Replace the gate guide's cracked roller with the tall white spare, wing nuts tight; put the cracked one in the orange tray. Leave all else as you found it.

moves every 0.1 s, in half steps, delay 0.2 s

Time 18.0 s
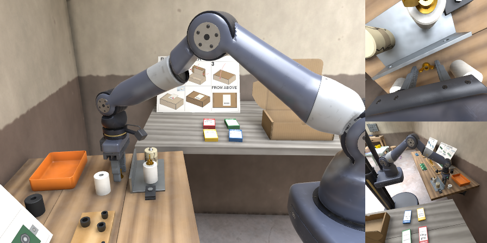C521 R452614431501600500494500400055e518509403

hold
R502486499
R502462499
R503440501500514504500
R505426502502538512500
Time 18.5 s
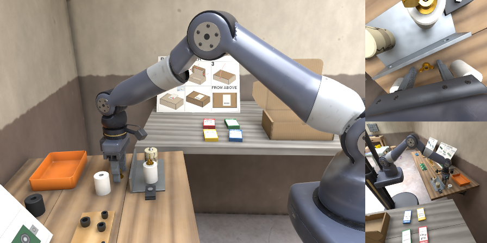C521 R452612431500600500494500400055e519507403

R508426504500560517500
R508432505497572520500
R510446509494580524510
R514462510492580524500
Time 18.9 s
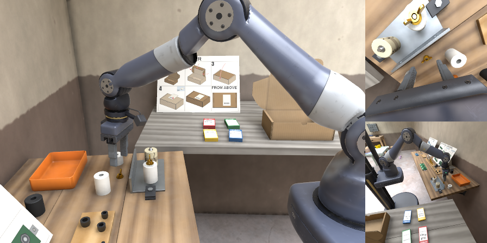C521 R453597432491600501462498407055e527495400

R519476512488578526500
R524488513484578527500
R526494514480578527500
R527496516478578527500
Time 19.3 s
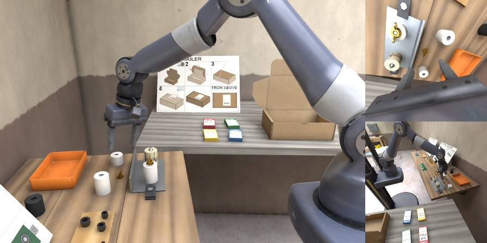C521 R456589434474596505419481445065e536486399

R525496516476574528500
R525498514472572528500
R526498514468570529500
R527496516464570530500
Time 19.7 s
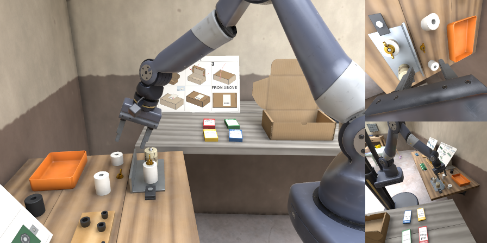C521 R462589437456589509411456509065e543481400

R525494514464566530500
R522494513467558527500
R521496511469550524500
R519496510470544524500
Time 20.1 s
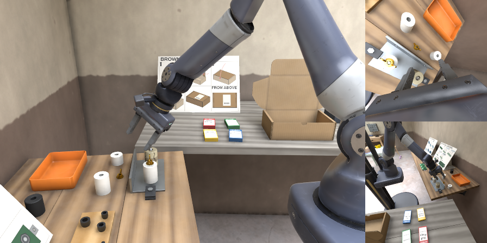C521 R468588441443581512440448560065e549478401

R516496509470540522500
R516496509468538523500
R517496511465542526500
R519498510459546528500
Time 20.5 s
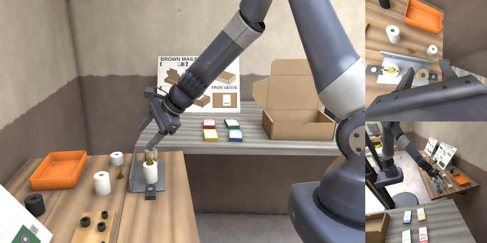C521 R471588442435575514467456583065e551477403

R514506510455546529500
R507516506452544531500
R500528504460536525500
R495540504475524518500
